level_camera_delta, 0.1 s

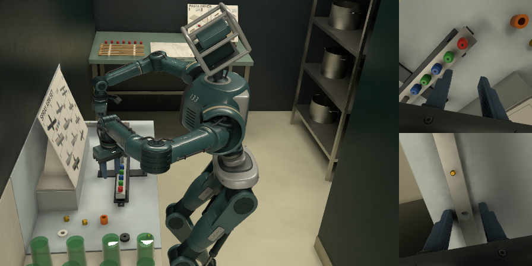R -409 1028 1819, 2 100 0, 12 0 -99, 40. L -267 919 1267, -3 100 5, -77 1 -64, 40. Base. Camera 1043, 3 50 87, 100 -6 0

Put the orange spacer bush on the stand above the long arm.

R500500500 L497522439497502497500 B500500500
